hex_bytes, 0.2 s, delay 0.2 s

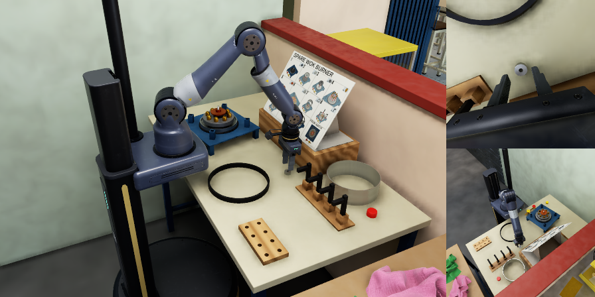R 241 915 1343, 0 100 0, -29 0 96, 42. Base. Camera 965, -1 53 85, 100 2 0

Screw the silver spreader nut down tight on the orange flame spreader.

8037F78AB8008058429D6800800800
